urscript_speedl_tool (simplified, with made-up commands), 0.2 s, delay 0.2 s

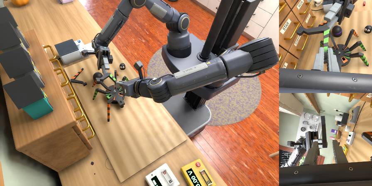R -152 607 552, 27 -11 -96, -27 94 -19, 30. L -82 598 469, -68 51 52, 72 33 61, 6. Base. Camera 821, 0 82 58, 100 0 0

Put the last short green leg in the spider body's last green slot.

right: speedl(in_tool([0.024, -0.010, 0.037, -0.05, -0.04, -0.04]), a=5)
right: rq_move(185)
left: speedl(in_tool([0.000, 0.000, 0.000, 0.00, 0.00, 0.00]), a=5)
left: rq_move(255)
set_base([0.000, 0.000, 0.00])
